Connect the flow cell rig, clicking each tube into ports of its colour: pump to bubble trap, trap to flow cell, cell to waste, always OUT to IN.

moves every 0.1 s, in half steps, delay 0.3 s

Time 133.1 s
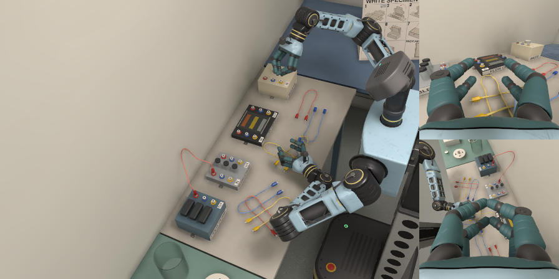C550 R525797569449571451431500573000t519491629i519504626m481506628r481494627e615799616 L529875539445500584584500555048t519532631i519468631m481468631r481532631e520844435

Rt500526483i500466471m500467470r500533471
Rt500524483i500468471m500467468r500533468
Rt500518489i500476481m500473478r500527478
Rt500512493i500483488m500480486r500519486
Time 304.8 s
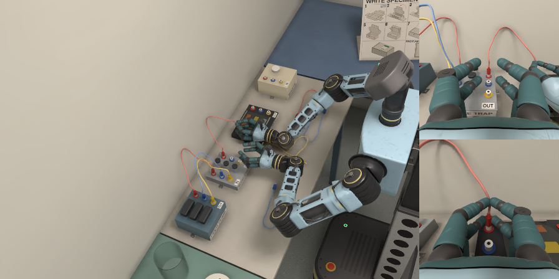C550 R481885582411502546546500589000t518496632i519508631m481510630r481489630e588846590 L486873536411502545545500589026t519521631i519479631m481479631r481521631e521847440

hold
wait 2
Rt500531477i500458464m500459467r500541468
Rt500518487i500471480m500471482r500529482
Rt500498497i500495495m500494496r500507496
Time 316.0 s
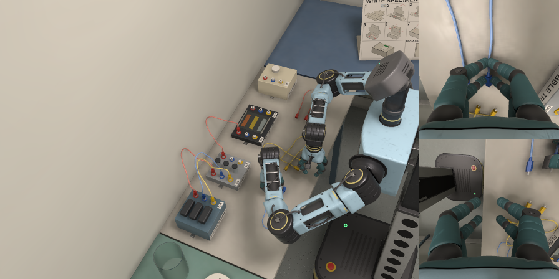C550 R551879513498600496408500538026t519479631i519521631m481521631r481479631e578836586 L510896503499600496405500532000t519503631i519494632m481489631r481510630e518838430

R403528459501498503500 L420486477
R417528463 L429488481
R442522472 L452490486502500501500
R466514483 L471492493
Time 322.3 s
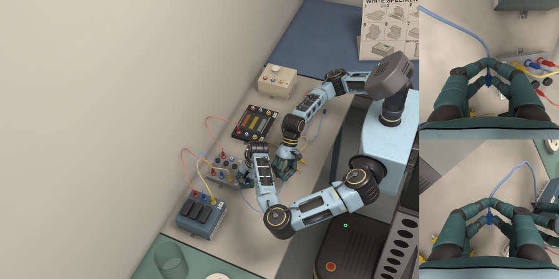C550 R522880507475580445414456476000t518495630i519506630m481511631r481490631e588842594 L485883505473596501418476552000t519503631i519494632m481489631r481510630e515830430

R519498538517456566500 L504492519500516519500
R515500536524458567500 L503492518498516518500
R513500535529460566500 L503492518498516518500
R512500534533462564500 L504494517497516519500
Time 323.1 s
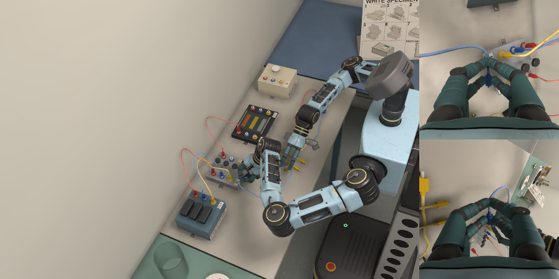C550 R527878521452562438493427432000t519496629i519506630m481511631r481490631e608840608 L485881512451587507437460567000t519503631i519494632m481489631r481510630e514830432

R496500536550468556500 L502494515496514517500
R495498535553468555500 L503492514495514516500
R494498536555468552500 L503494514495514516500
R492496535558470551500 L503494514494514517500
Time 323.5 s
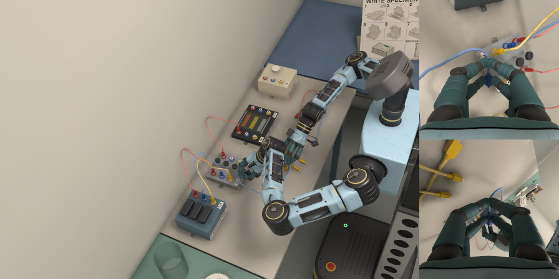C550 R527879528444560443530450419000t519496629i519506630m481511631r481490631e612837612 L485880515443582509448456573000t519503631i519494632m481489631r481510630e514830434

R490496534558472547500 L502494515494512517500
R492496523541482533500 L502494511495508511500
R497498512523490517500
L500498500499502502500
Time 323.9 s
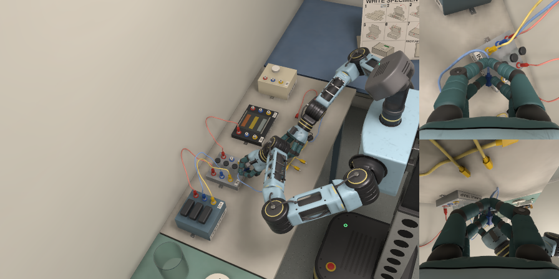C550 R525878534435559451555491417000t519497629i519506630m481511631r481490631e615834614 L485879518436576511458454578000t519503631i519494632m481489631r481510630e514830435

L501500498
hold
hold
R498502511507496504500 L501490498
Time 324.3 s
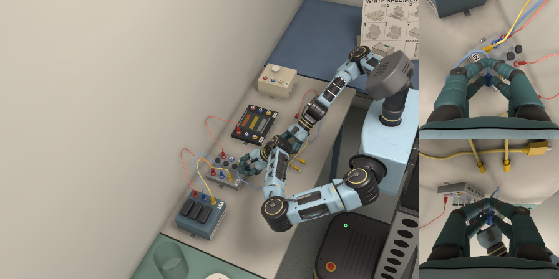C550 R524878536432558455560509421000t519497629i519506630m481511631r481490631e616833614 L485878519434574512462454580000t519503631i519494632m481489631r481510630e514830437

R493508522517490511500 L502482501
R487512539534484522500 L501474506498508506500
R483516549547476530500 L503468514498516511500
R480514554558474535500 L503468518495528518500
R481514552563472535500 L502472523492534523500
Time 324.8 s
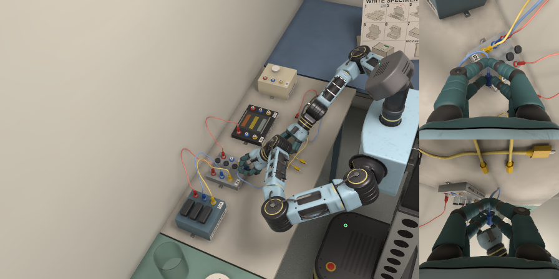C550 R524878538432558455562513423000t519497629i519506630m481511631r481490631e616832615 L485877519434574512462454580000t519503631i519494632m481489631r481510630e514829437

R482510548566474535500 L499478523490536527500
R484508544567474533500 L497484527491536530500t500468475
R483506541567474533500 L494490527488534530500
R482502539568474531500 L491494525487530532500
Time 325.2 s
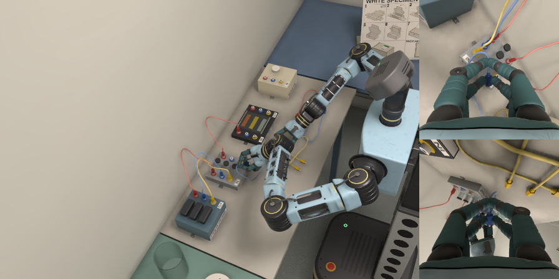C550 R520881547427557463566546441000t519497629i519506630m481511631r481490631e616830616 L485872522430569519477453585000t519503631i519494632m481489631r481510630e513827436

R484502537568474531500 L489496524485524531500
R483498534568476531500 L490498522485520531500
R482496531569476530500 L490500520484514528500
R481494530569478530500 L490502520486510526500
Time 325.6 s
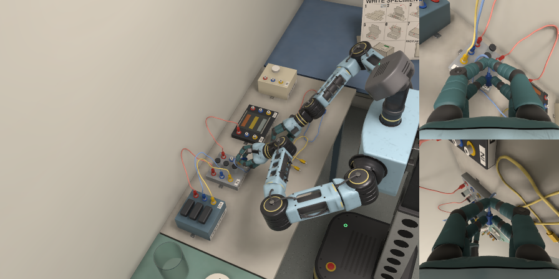C550 R517882554421555473561575476000t519497629i519506630m481511631r481490631e616828616 L483870527424558529503458591000t519502631i519494632m481489631r481510630e513826437

R479494529569480530500 L490502520487504527500
R478492527569480530500 L490504520488498526500
R478492524571482531500 L489506521490492527500
R478490524571482531500 L487506520491486525500
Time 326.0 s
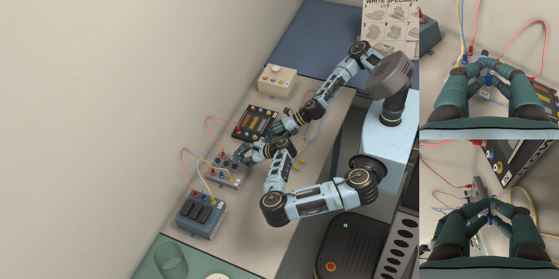C550 R514882561415550482547587517000t519497629i519506630m481511631r481490631e616828616 L481870531418547532518468593000t519502631i519494632m481489631r481510630e512826440

R477488521571484531500 L488506519493482526500
R477486518571486531500 L490506520493480526500
R475484517571488531500 L489508521493476529500
R471482515571488531500 L489510521493474533500
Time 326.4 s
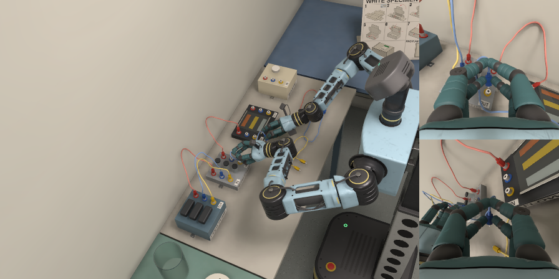C550 R510881565409541490530580552000t519497629i519506630m481511631r481490631e614829615 L479870534411537528520476595000t519502631i519494632m481489631r481510630e513828449

R470482517571490531500 L489512524492474535500
R467482519572492532500 L488514526488476537500
R462482523571496531500 L486520526480482535500
R456482524565500528500e460504481 L486524526475488529500
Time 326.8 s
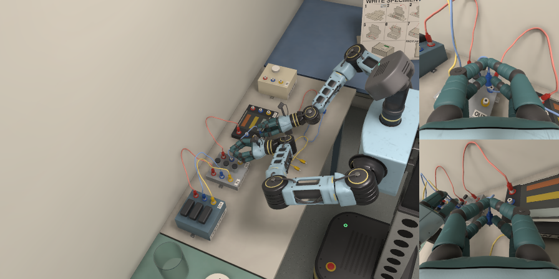C550 R505878568404527496512555582000t519497629i519506630m481511631r481490631e611830614 L476872537404523515511483598000t519502631i519494632m481489631r481510630e516832461

R463484521548504521500 L491524518479494518500
R473486516531506515500 L495518508487498509500
R486492508
hold
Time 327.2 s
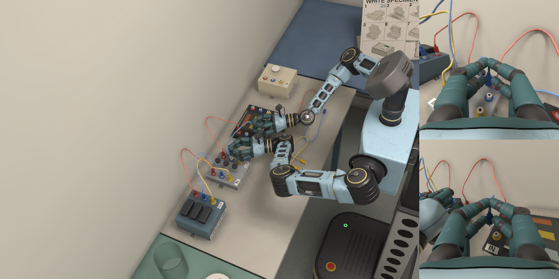C550 R498875573400508500501514599000t519497629i519506630m481511631r481490631e606831612 L473875542400501500500495600000t519502631i519494632m481489631r481510630e523838475

L502500497500500500500
R501498498
hold
hold
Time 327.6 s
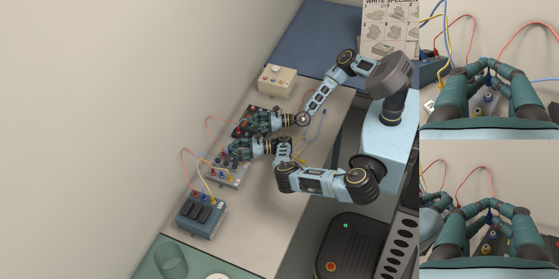C550 R494873575400502503503500600000t519497629i519506630m481511631r481490631e603832610 L473877544400497499499500600000t519502631i519494632m481489631r481510630e526839478

hold
hold
R500498496 L500498496
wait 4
L499508497
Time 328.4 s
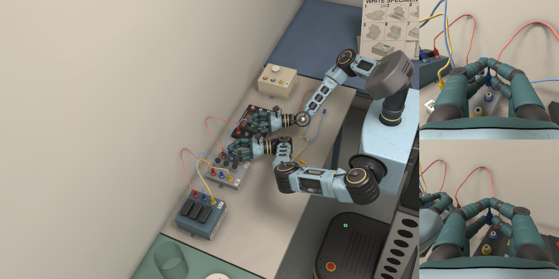C550 R494873575400502503503500600000t519497629i519506630m481511631r481490631e603832610 L473877544400497499499500600000t519502631i519494632m481489631r481510630e526839478

L499516497
L501522498
L502520497
L504518498
L501514498
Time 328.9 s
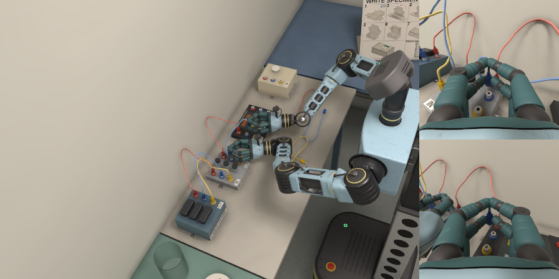C550 R494873575400502503503501600000t519497629i519506630m481511631r481490631e603832610 L472879543400497498498500600000t519502631i519494632m481489631r481510630e527840479

L501510498
L501508498
L502504497499500497500
L504504498500500496500
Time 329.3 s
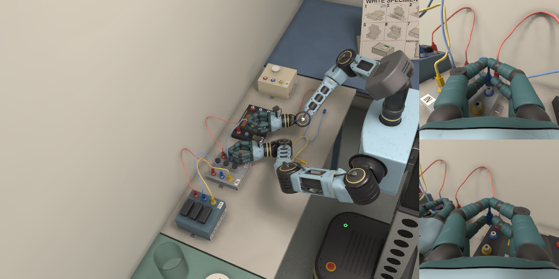C550 R494873575400502503503501600000t519497629i519506630m481511631r481490631e603832610 L472882544400497499499500600000t519502631i519494632m481489631r481510630e528842480

L504504498500500493500
L504504498500500493500
L504508498
L504510498500500496500
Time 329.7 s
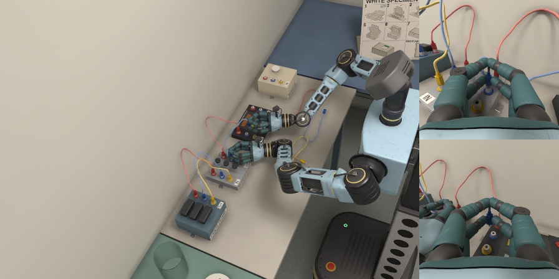C550 R494873575400502503503501600000t519497629i519506630m481511631r481490631e603832610 L473883544400498499499500600000t519502631i519494632m481489631r481510630e529842480

L504516498
L504522498
L504526498
L503528499
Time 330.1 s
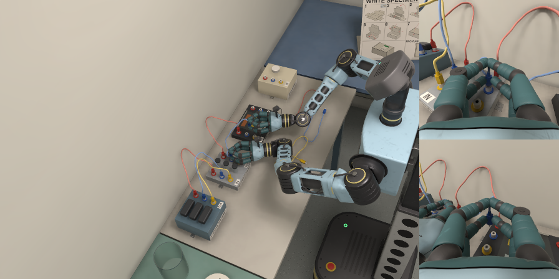C550 R494873575400502503503501600000t519497629i519506630m481511631r481490631e603832610 L473883544400500498498500600000t519502631i519494632m481489631r481510630e529842479

L501522498
hold
L501520498
hold
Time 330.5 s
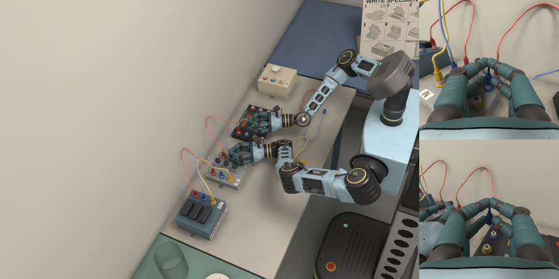C550 R495873575400501503503500600000t519497629i519506630m481511631r481490631e603832610 L473885544400500498498500600000t519502631i519494632m481489631r481510630e530843480

hold
L501510498
L499500497
L499496497
L501494498
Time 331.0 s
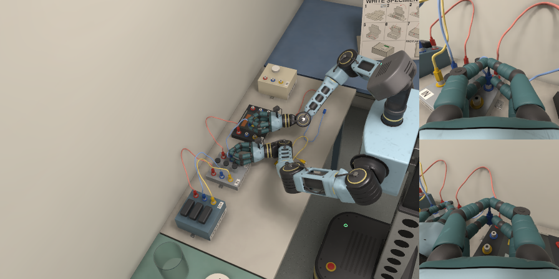C550 R495873575400501503503500600000t519497629i519506630m481511631r481490631e603832610 L473885544400500498498500600000t519502631i519494632m481489631r481510630e530844481

L501494498
hold
hold
hold
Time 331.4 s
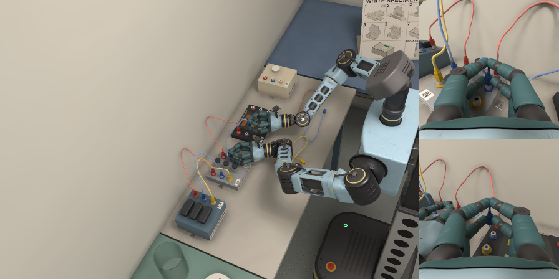C550 R494873575400502503503501600000t519497629i519506630m481511631r481490631e603832610 L473884544400502498498500600000t519502631i519494632m481489631r481510630e529843480

hold
hold
hold
L504494498
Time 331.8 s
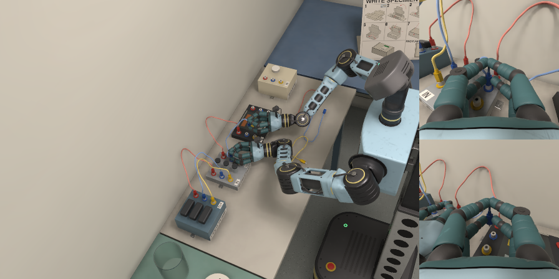C550 R494873575400502503503500600000t519497629i519506630m481511631r481490631e603832610 L473884544400502498498500600000t519502631i519494632m481489631r481510630e529843479

hold
hold
hold
Lt500469476i500544458m500542465r500458465
Lt500478484i500536471m500534476r500466476
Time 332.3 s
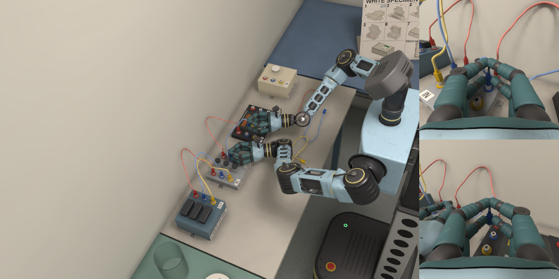C550 R494873575400502503503501600000t519497629i519506630m481511631r481490631e603832610 L473884544400502498498500600000t519502631i519494632m481489631r481510630e529843479

Lt500498496i500512491m500514493r500487493
Lt500512500i500492498m500497500r500505500
Lt500513501i500489500m500495501r500507501
Li500487501m500495501r500507501
Li500493501m500496500r500504501
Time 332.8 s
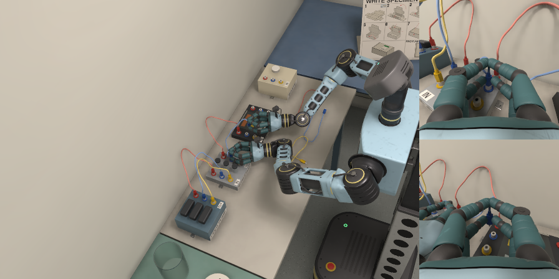C550 R494873575400502503503501600000t519497629i519506630m481511631r481490631e603832610 L473884544400502498498500600000t519505630i519494631m481488631r481511631e529843479

Li500498500m500498500r500501500
R498500499 L504500498m500500499
R494502501500504500500 L523492498m500501500
R491504504502510501500 L545484496500504500500t500504500i500497500m500497500r500504500
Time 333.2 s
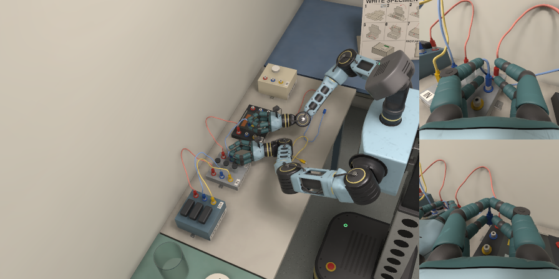C550 R494873575400502503503501600000t519497629i519506630m481511631r481490631e603832610 L473884544400502499499500600018t519516631i519482631m481483631r481517631e529842479

R488506504503518499500 L556480491500516500500
R485508502501526498500 L554478482500532500500i500497500
R483510501500532500500 L545476470502546501500m500498500
R485512502500534500500 L541476458502556501500
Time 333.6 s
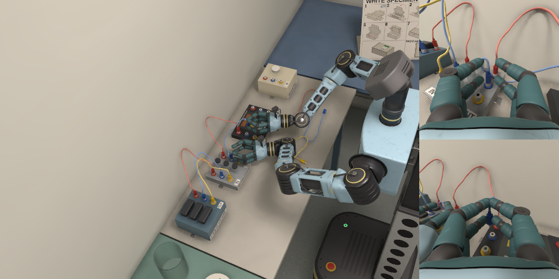C550 R493874576400501507507500600000t519497629i519506630m481511631r481490631e602832609 L477882544400502500500500600021t519519631i519482631m481482631r481519631e528842479

R489516498500530500500 L537476450502558501500
R494518498501526498500 L534478450500552500500
R499518497 L526484462500536500500e473458438
R501516498 L517490477
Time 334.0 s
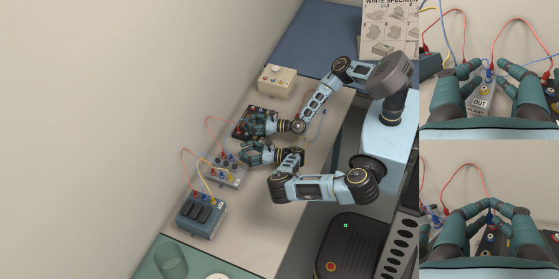C550 R490876577403502524524500597000t519497629i519506630m481511631r481490631e597836605 L485879540404502527527500596025t519521631i519479631m481479631r481521631e519837466

R503510499500504500500
hold
hold
hold
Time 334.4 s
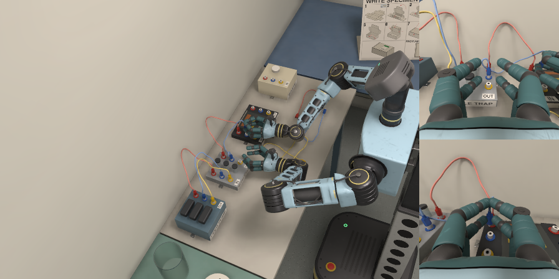C550 R490878577405502532532499595000t519497629i519506630m481511631r481490631e594840601 L489876534411502545545500589025t519521631i519479631m481479631r481521631e514830454

hold
hold
L502500501
L502502501
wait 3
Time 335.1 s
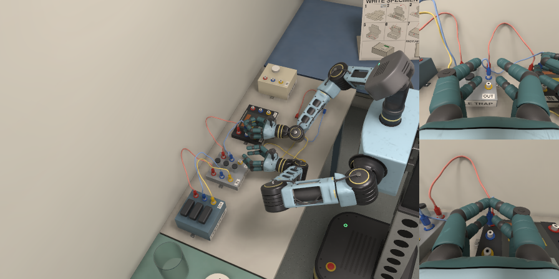C550 R490879577406502533533500594000t519497629i519506630m481511631r481490631e594840600 L489876534411502545545500589025t519521631i519479631m481479631r481521631e513829454

R502508501
R502516501
R502520501501498503500
R502520501
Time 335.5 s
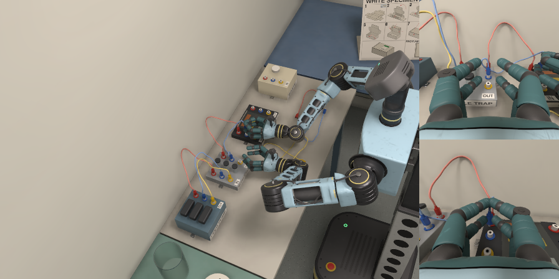C550 R490879577406502533533500594000t519497629i519506630m481511631r481490631e594840600 L489877535411502545545500589025t519521631i519479631m481479631r481521631e514830454

R503518499
R503514499500500500500
R503510499
R503508499
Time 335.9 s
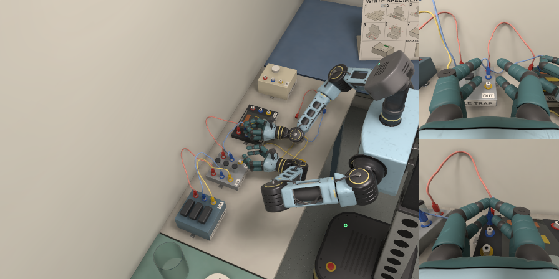C550 R490883577405501532532500595000t519497629i519506630m481511631r481490631e594842599 L489877535411502545545500589025t519521631i519479631m481479631r481521631e514830454

R504508498
R507508497
R506510499
R506512499
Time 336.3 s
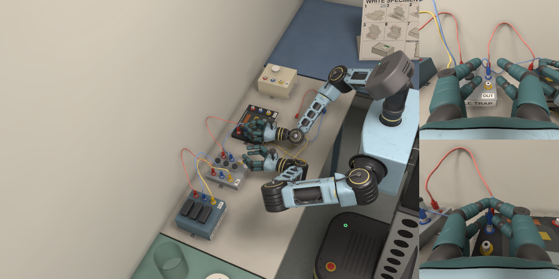C550 R490884577405501532532500595000t519497629i519506630m481511631r481490631e593843598 L489876534411502545545500589025t519521631i519479631m481479631r481521631e514830454

R504518498
R503524499
R503530499
R503530499
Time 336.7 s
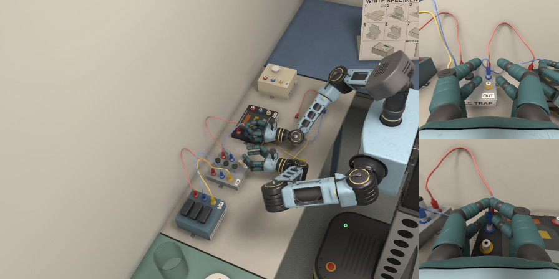C550 R490885577405500533533500595000t519497629i519506630m481511631r481490631e593843598 L489876534411502545545500589025t519521631i519479631m481479631r481521631e514830454

R503530499
hold
hold
hold
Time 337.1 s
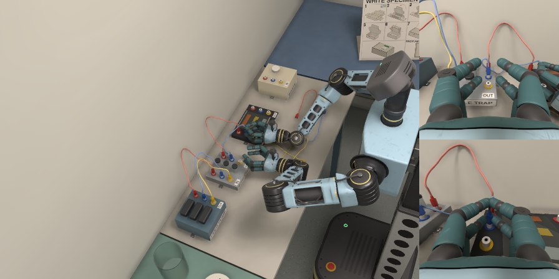C550 R490887577405499533533500595000t519497629i519506630m481511631r481490631e593844597 L490876534411502545545500589025t519521631i519479631m481479631r481521631e514830454

R502510501
R502502501
R502496501
R502494501
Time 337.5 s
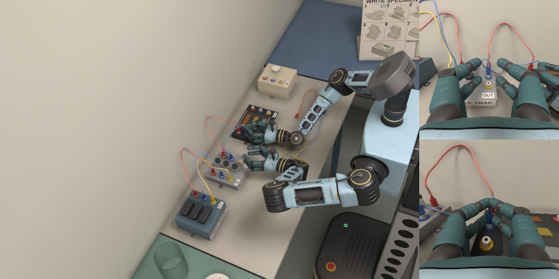C550 R490887577405499533533500595000t519497629i519506630m481511631r481490631e593844597 L490876534411502545545500589025t519521631i519479631m481479631r481521631e514830454

R502494501
hold
R501494498
hold
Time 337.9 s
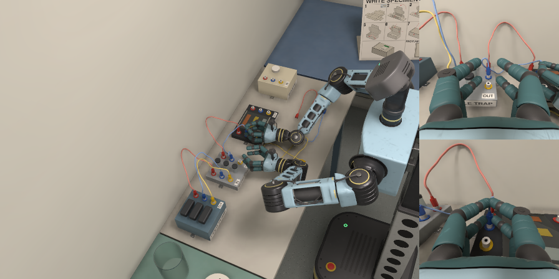C550 R490886577405501532532500595000t519497629i519505630m481511631r481490631e594844598 L489877535411502545545500589025t519521631i519479631m481479631r481521631e514830454

hold
hold
R503498499
hold
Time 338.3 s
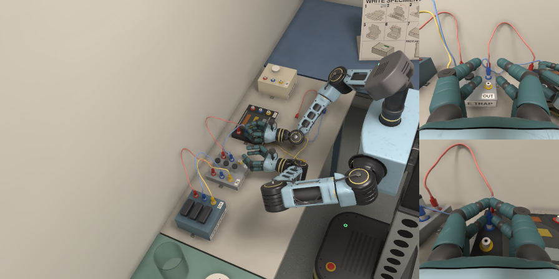C550 R490886577405502532532500595000t519497629i519506630m481511631r481490631e594844598 L489877535411502545545500589025t519521631i519479631m481479631r481521631e514830454

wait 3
Rt500521486i500466473m500461472r500538472
Rt500505496i500486491m500481490r500518490
Rt500490501i500507500m500501499r500498499
Rt500488502i500512501m500505500r500493500
Rt500490502i500513502m500506500r500493500
